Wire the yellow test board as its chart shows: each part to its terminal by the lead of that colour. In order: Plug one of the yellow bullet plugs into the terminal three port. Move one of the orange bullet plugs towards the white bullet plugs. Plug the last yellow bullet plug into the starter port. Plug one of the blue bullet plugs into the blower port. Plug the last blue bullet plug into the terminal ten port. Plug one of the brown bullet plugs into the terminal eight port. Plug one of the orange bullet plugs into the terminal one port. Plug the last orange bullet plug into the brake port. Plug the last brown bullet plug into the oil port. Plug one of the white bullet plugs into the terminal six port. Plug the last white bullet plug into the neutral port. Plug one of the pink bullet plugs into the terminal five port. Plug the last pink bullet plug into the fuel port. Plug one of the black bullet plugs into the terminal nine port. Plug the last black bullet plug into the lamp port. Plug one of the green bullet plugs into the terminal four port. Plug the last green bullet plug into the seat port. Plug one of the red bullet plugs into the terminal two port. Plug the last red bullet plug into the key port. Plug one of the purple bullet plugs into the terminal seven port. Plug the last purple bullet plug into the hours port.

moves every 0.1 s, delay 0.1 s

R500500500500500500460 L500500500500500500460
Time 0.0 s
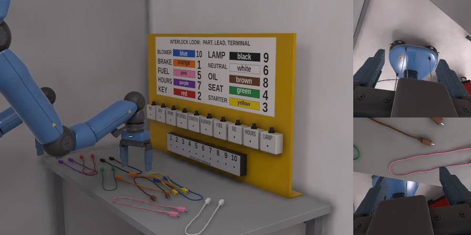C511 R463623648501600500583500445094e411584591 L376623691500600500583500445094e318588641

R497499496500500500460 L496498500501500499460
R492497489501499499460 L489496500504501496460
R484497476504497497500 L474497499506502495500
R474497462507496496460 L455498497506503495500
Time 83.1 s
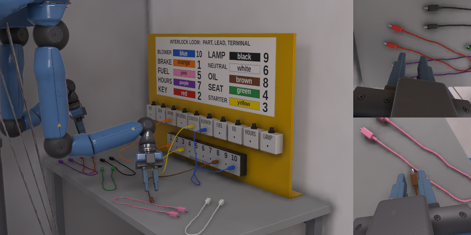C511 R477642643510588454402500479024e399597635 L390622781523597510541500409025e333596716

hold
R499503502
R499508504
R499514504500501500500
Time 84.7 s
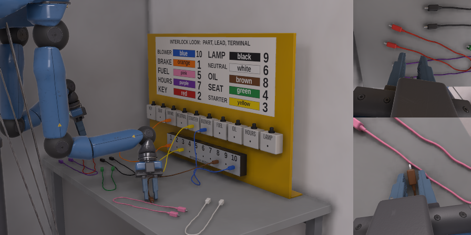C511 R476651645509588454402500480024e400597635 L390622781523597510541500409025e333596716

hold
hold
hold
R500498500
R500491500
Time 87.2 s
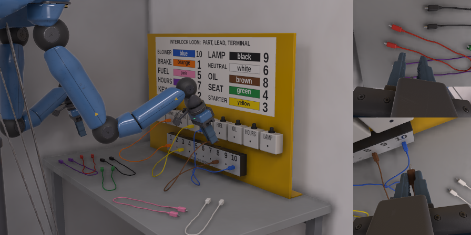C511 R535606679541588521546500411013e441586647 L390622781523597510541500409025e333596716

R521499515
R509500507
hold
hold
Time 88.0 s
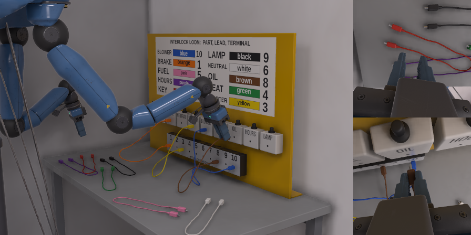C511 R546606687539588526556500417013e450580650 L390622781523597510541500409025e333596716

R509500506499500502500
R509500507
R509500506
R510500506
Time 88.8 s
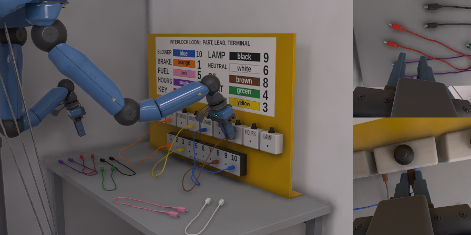C511 R551606691536590525556501417013e457573653 L390621781524597510541500409025e333596716

R509500504
R504500501
R500500498
hold
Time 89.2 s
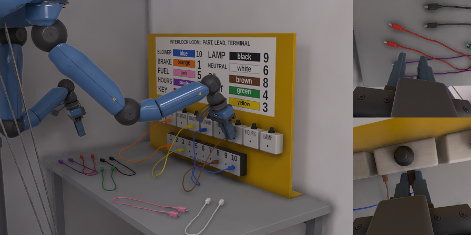C511 R551606691536590525556501417013e457574653 L390621781523597510541500409025e333596716

hold
hold
R500499500500500499511
hold
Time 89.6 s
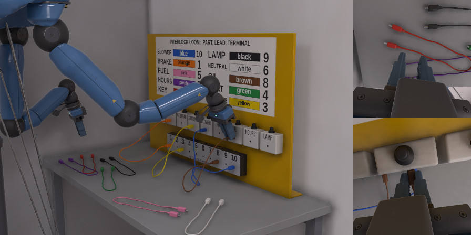C511 R551606691537589525556501417013e456575653 L390622781523597510541500409025e333596716

hold
R500499499
hold
hold
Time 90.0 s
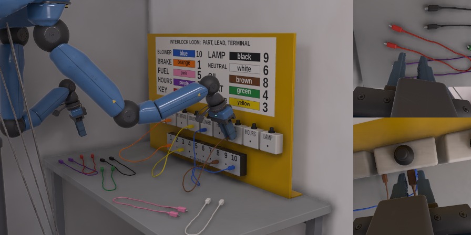C511 R551606691538589525556500417024e456575653 L391622781523597510541500409025e333596716

R498499499
R493494496
R485487490
R473477482500498499500
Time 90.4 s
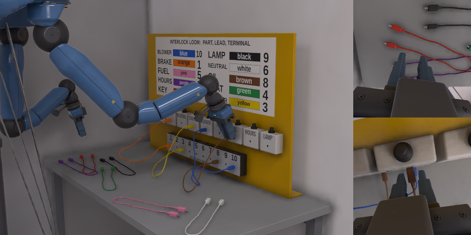C511 R550605690538589525556500417024e455576652 L391622781523597510541500409025e333596716

R467476473501494498500
R471496462503489497500
R478518455504486496500
R484531453505483495500
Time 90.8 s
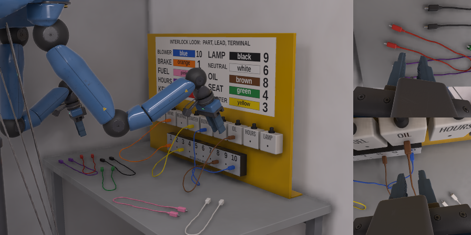C511 R538598678538587530563500422024e446583645 L390622781523597510541500409025e333596716

R487535454506482495500
R487536455507482495500
R487536457507482495500
R486537457506482496500
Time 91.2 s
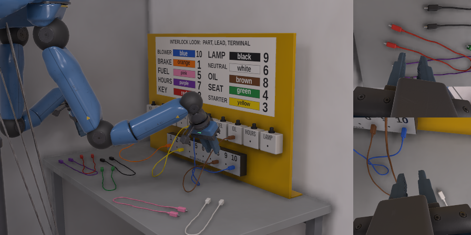C511 R531613658534581548581500442024e435589633 L391622781523597510541500409025e333596716

R488539461506484497500
R492545473505488497500
R495546485503491498500
R497535494501495499500
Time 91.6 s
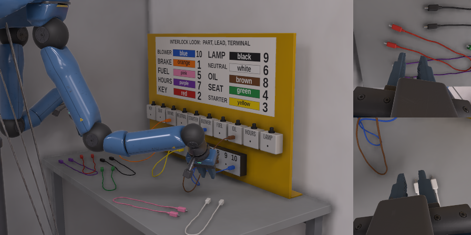C511 R526631642525574563593500462024e435589625 L390622781523597510541500409025e333596716

R499521498
R500509500
hold
hold
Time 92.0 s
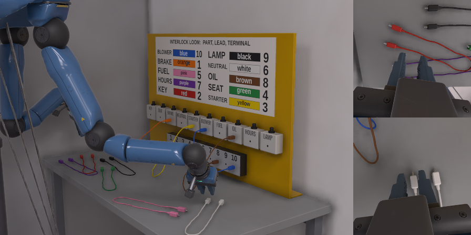C511 R526642640523573565594500467024e436588624 L391622781523597510541500409025e333596716

hold
R499503499
R499507497
R499513497
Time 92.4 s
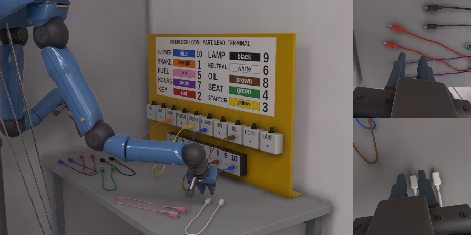C511 R526642640523573564594500466024e436588624 L390622781523597510541500409025e333596716

R499516498
R499514500
R500509500
R500505500
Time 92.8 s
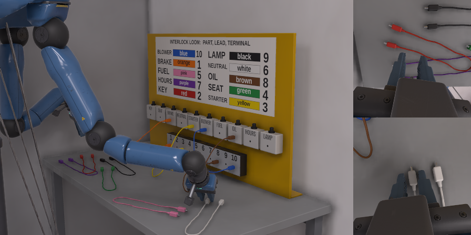C511 R525649639523573564594500466024e437588623 L390622781523597510541500409025e333596716

hold
hold
hold
R500499500500500500476
hold
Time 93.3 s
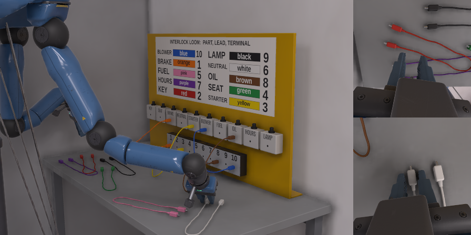C511 R525650639523573564594500466024e438587623 L390622781523597510541500409025e333596716

hold
hold
hold
hold
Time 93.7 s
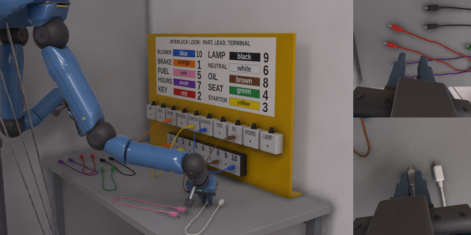C511 R525650639523573564594500466013e438587623 L390622781523597510541500409025e333596716

R497496500
R493488499
R485476499
R476462499
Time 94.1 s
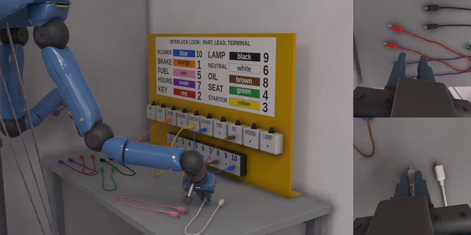C511 R523646639523573564594500466013e436588624 L391622781523597510541500409025e333596716

R470453498500502500500
R468448498500504501500
R472453510501506501500
R481466531501507500500
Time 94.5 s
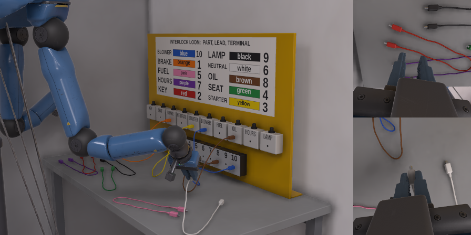C511 R511625638526574562592500461013e422593627 L390622781523597510541500409025e333596716

R488481548501508500500
R492494557500510500500
R492501561500511500500
R488502560501512500500
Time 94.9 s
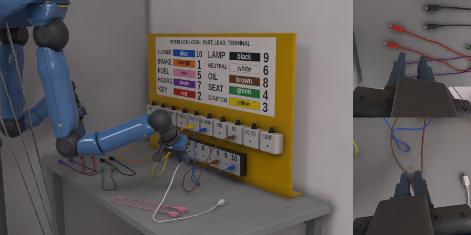C511 R505619660535574558586500449013e410596633 L390622781523597510541500409025e333596716

R484502559501512500500
R481502558501512500500
R481502558501512500500
R483503558500512500500
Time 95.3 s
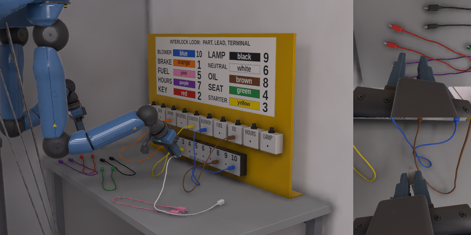C511 R498620686545574551575500434013e399597635 L390622781523597510541500409025e333596716

R488506559500511500500
R495509560500510500500
R511514554500509500500
R530520543500508500500
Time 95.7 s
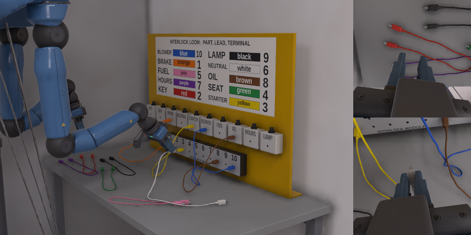C511 R494623711553574543563500422013e401597636 L390622781523597510541500409025e333596716

R543523533501507500500
R548523527501505500500
R541519520
R528513513
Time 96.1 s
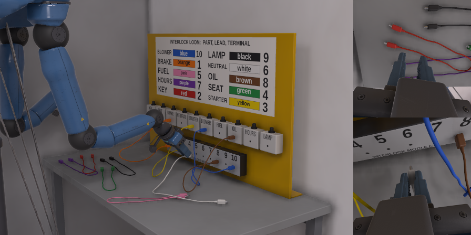C511 R512632726556573538556501417013e417594650 L390622781523597510541500409025e333596716

R516507506
R507502501
hold
R500500499
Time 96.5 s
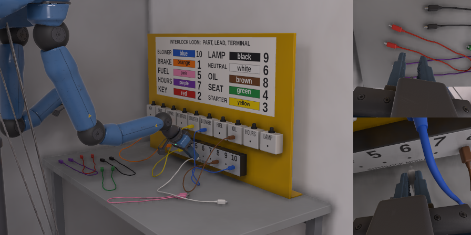C511 R518635729556573538556501417013e424591655 L390622781523597510541500409025e333596716

hold
hold
R505500503500500498500
R509499506501500497500
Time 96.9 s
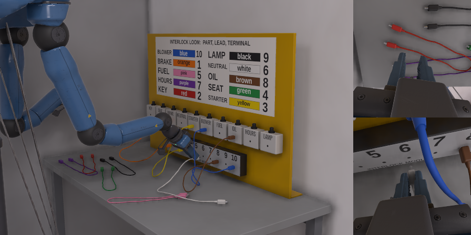C511 R519635729557573538556500417013e424591655 L390622781523597510541500409025e333596716

R510499507
R510499506501500499500
R510499507
R513499508
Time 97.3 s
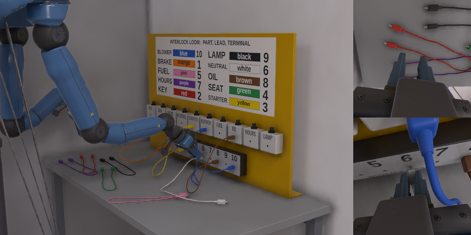C511 R522635731558571539556500417013e426590657 L390622781523597510541500409025e333596716

R515500509
R515500509
R513500507
R512500506
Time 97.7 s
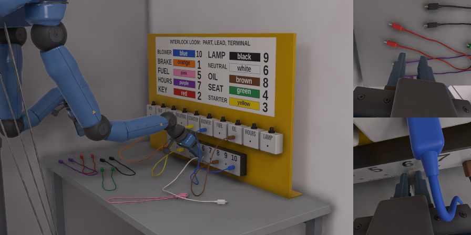C511 R523635732557572539556500417013e429588660 L389621781524597511541500409025e333596716

R507500503
R502500500
R501500500
hold
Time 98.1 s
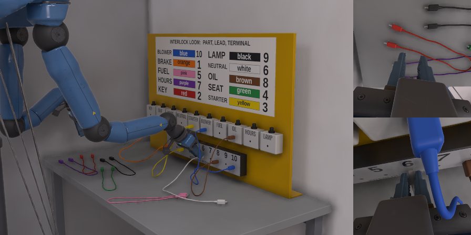C511 R523635732558571539556500417013e428589659 L391622781523597510541500409025e333596716

hold
hold
R502500500500500499511
hold
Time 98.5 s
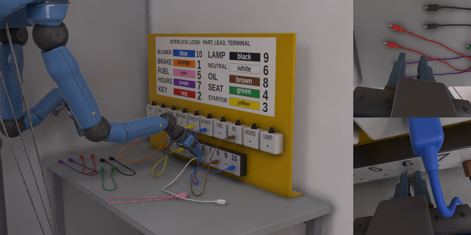C511 R523635732558571539556500417013e428589659 L390622781523597510541500409025e333596716

hold
hold
R500500500
hold
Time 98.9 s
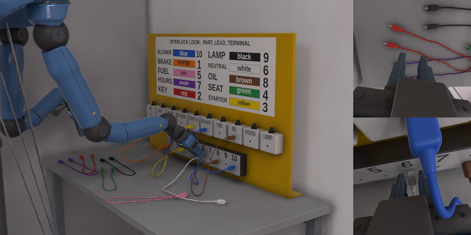C511 R524635732559571539556500417024e428589659 L390622781523597510541500409025e333596716

R498499499
R493496496
R486492491
R473485482
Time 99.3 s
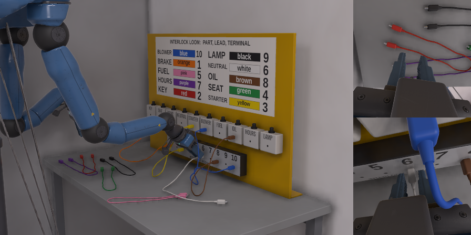C511 R522634731559571539556500417024e427590658 L390622781523597510541500409025e333596716

R463479474500501501500
R458476469499504502500
R462476465499507502500
R487485457498510503500
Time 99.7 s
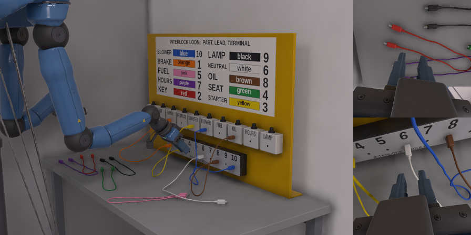C511 R506625719559572536552500415024e414595648 L390622781523597510541500409025e333596716

R514496450498512504500
R529503446498513505500
R533506445497514506500
R531505445497515506500
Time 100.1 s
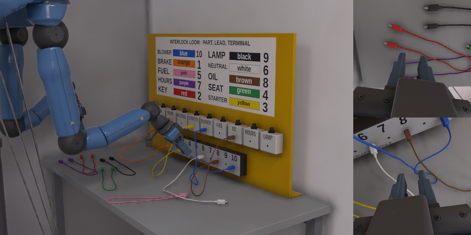C511 R512623697560577524536500407024e410596642 L390622781523597510541500409025e333596716

R528503444498515506500
R525503443499515506500
R524503442499515505500
R524504443498515505500
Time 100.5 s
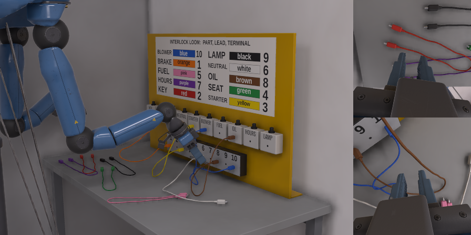C511 R524625672556582509514501401024e417595642 L390622781523597510541500409025e333596716

R524504443499514506500
R523506443500513505500
R522510446500511504500
R516522458499509503500
